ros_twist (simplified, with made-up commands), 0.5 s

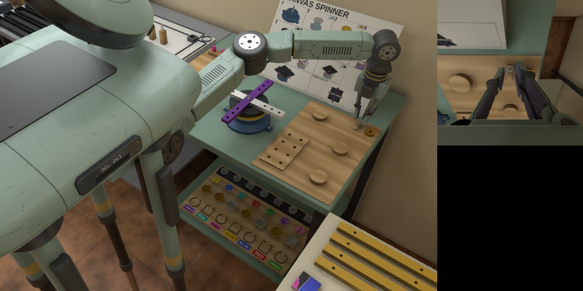R 782 -337 41, 0 0 -100, 0 -100 0, 22. Base. Camera -212 -548 836, 55 44 -71, 61 -79 -1

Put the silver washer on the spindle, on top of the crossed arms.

twist: {linear: {x: 0.000, y: 0.000, z: -0.030}, angular: {x: 0.00, y: 0.00, z: 0.00}}
gripper: {position: 0.022}
cmd_vel: {linear: {x: 0.000, y: 0.000}, angular: {z: 0.000}}
